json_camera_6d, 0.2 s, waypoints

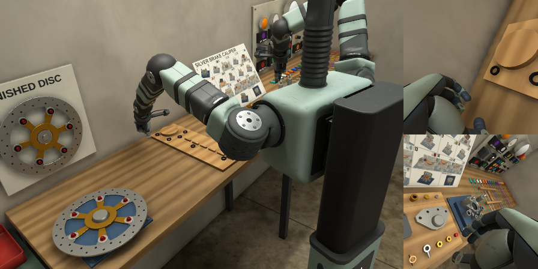R 316 -235 1274, 7 87 49, 31 -48 82, 23, tips 13 21 104, 20 58 105, 5 57 105, -9 34 55. L -229 6 1275, 8 88 47, 43 40 -81, 19, tips 14 -17 91, 14 -61 92, 5 -37 62, -8 -34 55. Base. Camera 1511, -8 -87 -49
{"right": {"position": [0.316, -0.235, 1.274], "rotation": [-0.948, -0.091, 0.305, 0.310, -0.483, 0.819], "gripper": 0.023, "thumb": [0.013, 0.021, 0.104], "index": [0.020, 0.058, 0.105], "middle": [0.005, 0.057, 0.105], "ring": [-0.009, 0.034, 0.055]}, "left": {"position": [-0.229, 0.006, 1.275], "rotation": [0.898, -0.270, 0.346, 0.431, 0.395, -0.811], "gripper": 0.019, "thumb": [0.014, -0.017, 0.091], "index": [0.014, -0.061, 0.092], "middle": [0.005, -0.037, 0.062], "ring": [-0.008, -0.034, 0.055]}, "base": [0.000, 0.000, 0.000]}

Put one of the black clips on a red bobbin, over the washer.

{"right": {"position": [0.316, -0.235, 1.274], "rotation": [-0.946, -0.099, 0.308, 0.317, -0.476, 0.821], "gripper": 0.024, "thumb": [0.012, 0.021, 0.104], "index": [0.020, 0.058, 0.105], "middle": [0.005, 0.058, 0.105], "ring": [-0.009, 0.034, 0.054]}, "left": {"position": [-0.209, -0.020, 1.318], "rotation": [0.914, -0.257, 0.314, 0.397, 0.411, -0.821], "gripper": 0.020, "thumb": [0.014, -0.016, 0.091], "index": [0.013, -0.062, 0.091], "middle": [0.005, -0.037, 0.062], "ring": [-0.008, -0.034, 0.055]}, "base": [0.000, 0.000, 0.000]}
